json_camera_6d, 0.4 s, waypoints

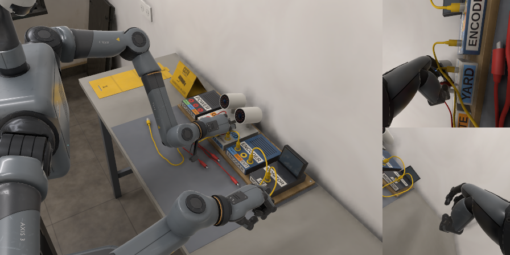R 170 209 860, 58 61 55, 68 -73 9, 13, tips 17 26 108, 26 66 109, 6 44 75, -13 40 67. L 122 -9 1325, 28 -12 95, -91 27 30, 0, tips 14 -34 108, 24 -53 110, 6 -45 63, -14 -43 56. Base. Camera 927, 1 -76 -65
{"right": {"position": [0.170, 0.209, 0.860], "rotation": [-0.458, -0.318, 0.830, 0.677, -0.730, 0.094], "gripper": 0.013, "thumb": [0.017, 0.026, 0.108], "index": [0.026, 0.066, 0.109], "middle": [0.006, 0.044, 0.075], "ring": [-0.013, 0.040, 0.067]}, "left": {"position": [0.122, -0.009, 1.325], "rotation": [0.297, 0.954, 0.034, -0.914, 0.273, 0.300], "gripper": 0.000, "thumb": [0.014, -0.034, 0.108], "index": [0.024, -0.053, 0.110], "middle": [0.006, -0.045, 0.063], "ring": [-0.014, -0.043, 0.056]}, "base": [0.000, 0.000, 0.000]}

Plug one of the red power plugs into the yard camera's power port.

{"right": {"position": [0.171, 0.209, 0.860], "rotation": [-0.456, -0.314, 0.833, 0.676, -0.731, 0.094], "gripper": 0.013, "thumb": [0.017, 0.026, 0.108], "index": [0.026, 0.067, 0.109], "middle": [0.006, 0.043, 0.075], "ring": [-0.013, 0.040, 0.067]}, "left": {"position": [0.116, -0.002, 1.321], "rotation": [0.304, 0.949, 0.081, -0.911, 0.265, 0.316], "gripper": 0.000, "thumb": [0.020, -0.049, 0.101], "index": [0.023, -0.038, 0.100], "middle": [0.006, -0.045, 0.064], "ring": [-0.014, -0.043, 0.056]}, "base": [0.000, 0.000, 0.000]}
